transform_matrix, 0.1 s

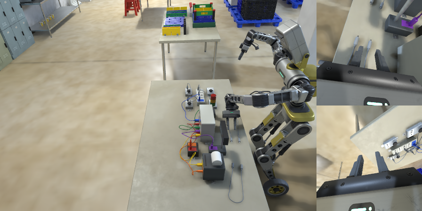R 305 -401 283, 33 0 -94, 29 95 10, 34. L 452 240 70, 0 72 -69, 100 0 -1, 34. Base. Camera 785 1474 1208, 10 -79 -60, -99 -8 -7
right matrix: -0.898 0.291 0.331 0.305 0.307 0.952 -0.003 -0.401 -0.316 0.099 -0.944 0.283; gripper: 0.034
left matrix: 0.004 1.000 -0.004 0.452 0.694 0.000 0.720 0.240 0.720 -0.006 -0.694 0.070; gripper: 0.034
base: 0.000 0.000 0.000

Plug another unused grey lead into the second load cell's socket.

left matrix: 0.017 1.000 0.009 0.453 0.694 -0.018 0.720 0.253 0.720 -0.006 -0.694 0.060
